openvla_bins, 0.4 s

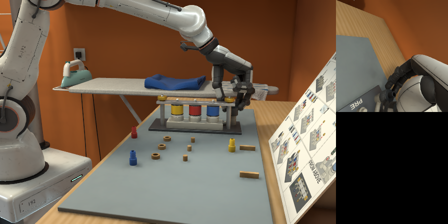R 210 -23 1000, 7 99 8, 95 -9 30, 28, tips 20 41 177, 34 90 179, 9 90 178, -14 57 94, -30 56 84. Base. Camera 320, -1 -97 -26

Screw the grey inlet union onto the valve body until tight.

128 128 128 128 213 151 23 129 130 128 128 127 128 128 128 128 128 128 128 128 128 128 128 128 128
